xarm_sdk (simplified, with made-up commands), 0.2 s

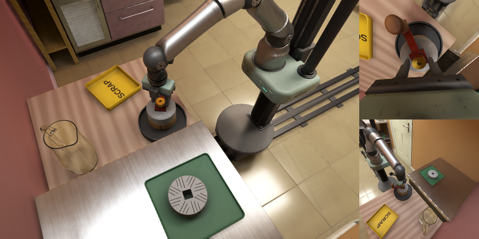R 650 45 166, -1 0 -100, -63 77 0, 49. Base. Camera 858 595 944, -25 -48 -84, -88 48 0
arm.set_servo_cartesian([649.9, 45.1, 165.7, 179.7, -0.2, -140.7])
arm.set_gripper_position(377)
base.move(0.0, 0.0, 0.0)

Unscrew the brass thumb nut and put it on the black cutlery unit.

arm.set_servo_cartesian([649.8, 45.1, 165.5, 180.1, 0.1, -167.2])
